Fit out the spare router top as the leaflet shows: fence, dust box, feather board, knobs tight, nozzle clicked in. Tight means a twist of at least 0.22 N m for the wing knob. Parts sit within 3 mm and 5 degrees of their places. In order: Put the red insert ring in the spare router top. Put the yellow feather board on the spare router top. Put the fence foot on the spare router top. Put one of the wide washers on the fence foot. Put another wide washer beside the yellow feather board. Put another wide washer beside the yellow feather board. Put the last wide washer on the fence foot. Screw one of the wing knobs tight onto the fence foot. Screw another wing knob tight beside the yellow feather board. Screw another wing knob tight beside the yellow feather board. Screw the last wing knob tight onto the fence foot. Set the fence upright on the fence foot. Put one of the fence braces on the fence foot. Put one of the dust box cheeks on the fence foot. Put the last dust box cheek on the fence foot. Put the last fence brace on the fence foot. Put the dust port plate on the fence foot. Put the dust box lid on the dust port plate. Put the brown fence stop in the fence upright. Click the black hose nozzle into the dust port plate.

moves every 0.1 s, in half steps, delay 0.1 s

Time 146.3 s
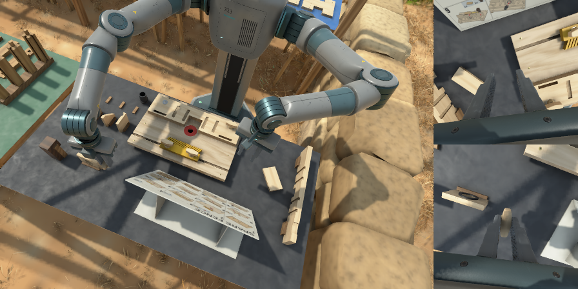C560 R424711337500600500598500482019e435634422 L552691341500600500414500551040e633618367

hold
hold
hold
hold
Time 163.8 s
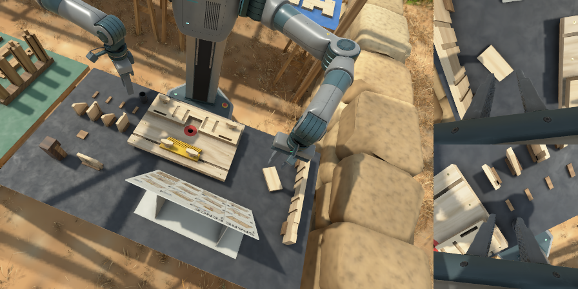C560 R432695412501600500443500582038e364625463 L586700335499600501407499535040e625629411

R406476488500414500500 L632526424
R430482492500434500500 L617532433
R454486495500456500500 L590534447
R473492499499476503500 L556526468
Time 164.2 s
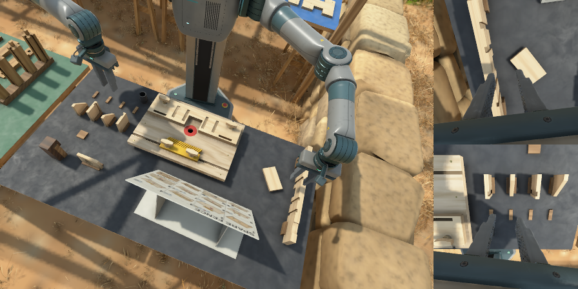C560 R417692410501600501411501545038e358626472 L607704322499600501406499535040e619634406

hold
hold
hold
R501498502500500500500
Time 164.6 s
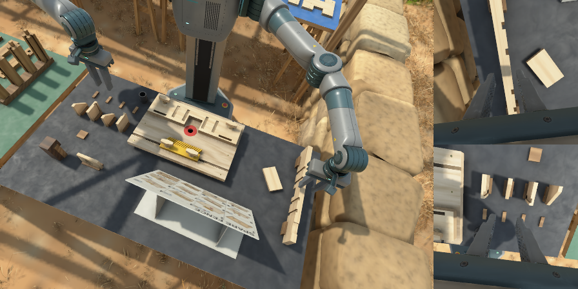C560 R413691409500600500406500535038e357626473 L614708318500600501407499536040e613638403

hold
hold
hold
L498496505
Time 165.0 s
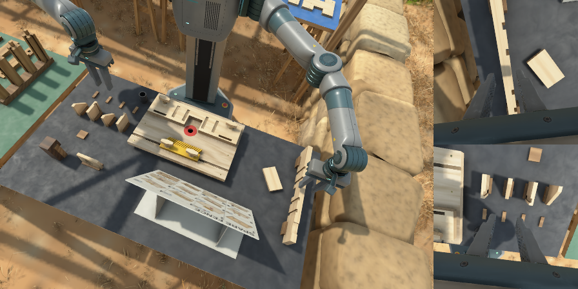C560 R413691409500600500406500535038e357626473 L614708318500600500407500536040e613638403

R499498503
hold
L498498505
hold
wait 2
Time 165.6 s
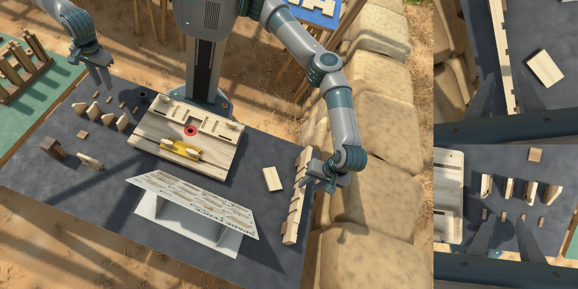C560 R413691409500600500406500535038e357626473 L614708318500600500407500536040e613637403

L501506506
L500516509
L500526509498500501500
L502530508
L502538508
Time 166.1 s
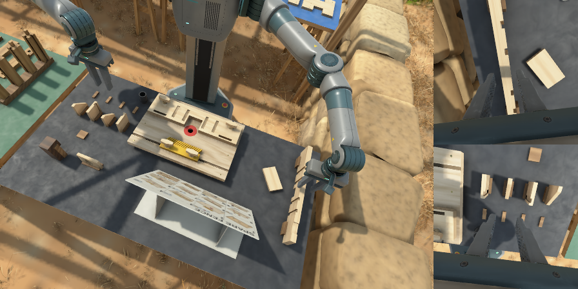C560 R413691409500600500406500535038e357626473 L614710319500600500407500536040e615638404

L501548506
L500558504
L499560503
L499546503
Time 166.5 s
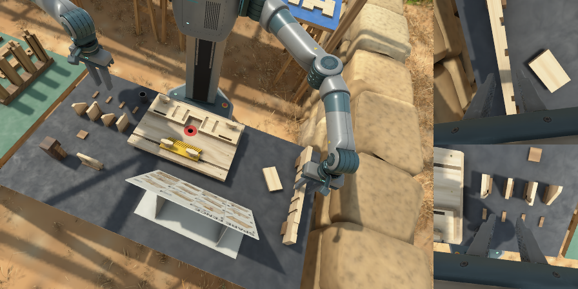C560 R413691410500600500406500535038e357626473 L614717319500600500407500536040e616642405

L499532503
L500514504
hold
hold
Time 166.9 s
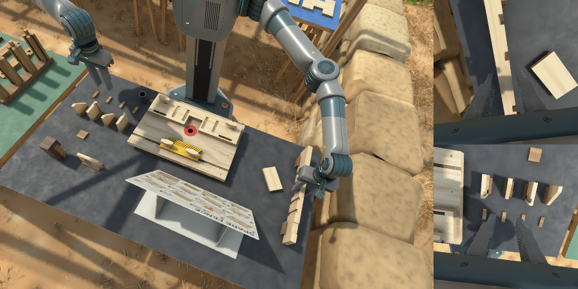C560 R413691409500600500406500535038e357626473 L614724319500600500407500536040e615646404

hold
L499498503500500500460
hold
hold
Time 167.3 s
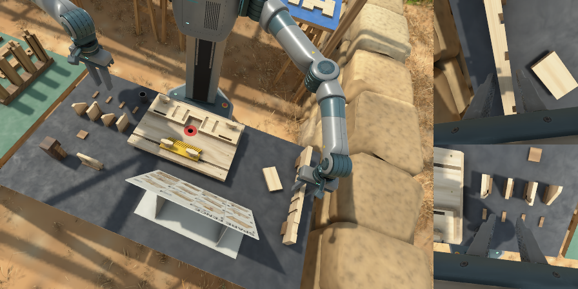C560 R413691409500600500406500535038e357626473 L614724319500600500407500536028e616646404

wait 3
L500488504
L500476504
L500452504
L498426505
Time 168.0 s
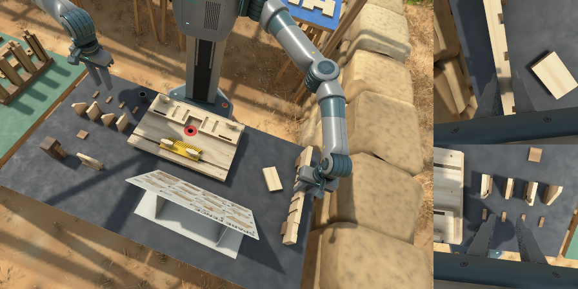C560 R413691409500600500406500535038e357627473 L614724319500600500407500536021e616645404

L498400505
L497384503
L493382508500504500500
L482390513500508500500e493440503
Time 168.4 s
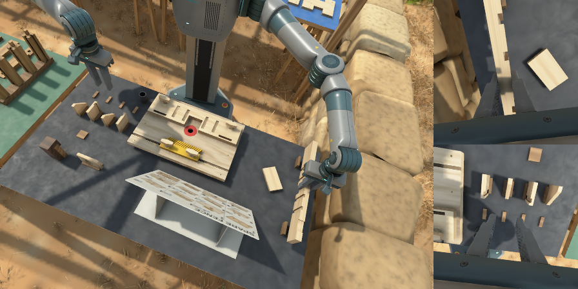C560 R413691409500600500406500535038e357626473 L614711319500600500407500536021e617639405

L462410526500516500500
L440430541500524500500
L412456558500534500500
L391476570500542500500
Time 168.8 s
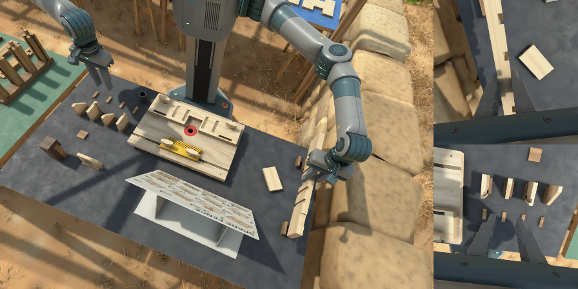C560 R413691409500600500406500535038e357627473 L609696322500600500409500542021e619630407

L378488578500548500500
L370494582501550502500
L368496583501552502500
L367498583503552501500
